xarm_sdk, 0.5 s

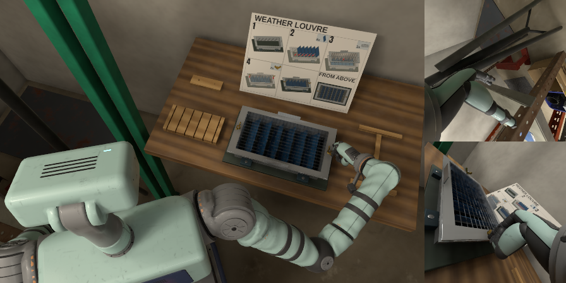R 170 -648 948, 32 6 -95, 93 18 33, 0, tips 18 37 68, 14 40 105, 5 37 63. L 342 206 738, -46 74 -49, -87 -27 40, 81, tips 13 10 103, 18 -89 104, 3 -90 105. Base. Camera -167 -179 1968, 44 -9 -89, -28 -96 -5
right.set_servo_cartesian([169.8, -647.9, 948.3, 161.0, 0.0, 100.8])
right.set_gripper_position(0)
right.move_thumb(17.8, 36.9, 67.8)
right.move_index(14.4, 40.2, 104.6)
right.move_middle(5.0, 36.6, 62.7)
left.set_servo_cartesian([341.8, 205.8, 738.3, 140.4, 50.7, -105.3])
left.set_gripper_position(850)
left.move_thumb(12.7, 10.3, 103.3)
left.move_index(17.8, -89.0, 104.3)
left.move_middle(3.4, -89.5, 105.2)
base.move(0.0, 0.0, 0.0)

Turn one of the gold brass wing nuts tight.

right.set_servo_cartesian([197.1, -635.2, 948.2, 160.9, -0.1, 100.9])
right.move_thumb(18.2, 37.0, 67.1)
right.move_index(15.0, 39.4, 104.4)
right.move_middle(4.8, 36.5, 62.7)
left.set_servo_cartesian([341.3, 206.2, 738.5, 140.5, 50.6, -105.3])
left.move_thumb(12.7, 10.2, 103.3)
left.move_middle(3.4, -89.4, 105.3)
base.move(-0.1, 0.0, 0.0)
